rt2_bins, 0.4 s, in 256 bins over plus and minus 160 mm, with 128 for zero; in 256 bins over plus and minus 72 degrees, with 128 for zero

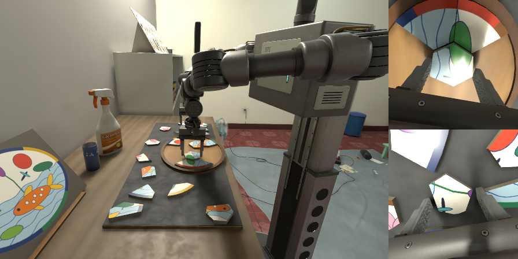R 347 -506 41, 0 0 -100, -98 18 0, 76. L 412 -105 50, 0 0 -100, 95 -30 0, 71. Camera 596 669 449, -23 -91 -34, -97 23 2

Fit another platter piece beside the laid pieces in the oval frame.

0 128 128 123 127 128 128 114 128 130 123 128 128 127 56
